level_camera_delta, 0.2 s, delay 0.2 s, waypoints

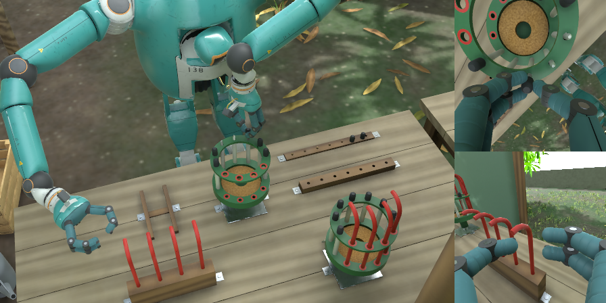R -321 1045 642, 79 9 -61, -61 0 -79, 26, tips 0 -22 130, 12 21 130, -12 21 130. L 15 1029 962, 5 100 -3, -77 6 63, 5, tips 0 11 145, 12 -12 147, -12 -11 146. Base. Camera 1273, -3 76 65, 100 4 0

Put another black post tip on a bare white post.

R500500500500500500499t500500500i500500501m500500501 L501511500500500502497t500498499i500502499m500501499 B500500500
